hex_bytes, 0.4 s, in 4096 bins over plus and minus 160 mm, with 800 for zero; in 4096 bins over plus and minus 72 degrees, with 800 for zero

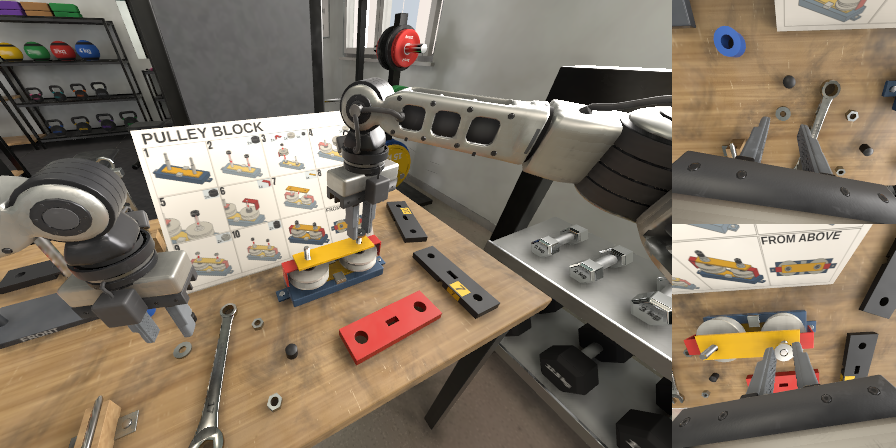R 44 270 362, 0 100 0, 82 0 57, 23. L -234 319 193, 0 100 0, 98 0 18, 38. Base. Head 0 36. Camera 379, 0 58 81, 100 0 0

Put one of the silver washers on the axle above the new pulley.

8007FE911800800800A8B8067EA9B0800800800A87800800800800800
